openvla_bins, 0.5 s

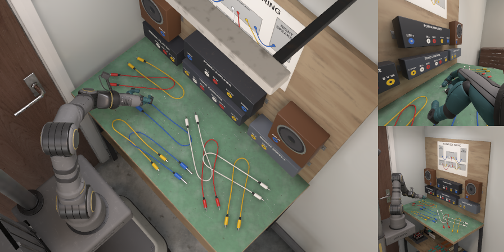R -156 -116 1632, 46 -32 83, 86 41 -31, 23, tips 14 14 91, 14 63 92, 5 37 62. Base. Camera 1593, 0 -39 -92

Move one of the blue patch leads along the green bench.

142 125 141 136 115 57 31 128 130 127 128 124 126 128 128 127 128 128 128
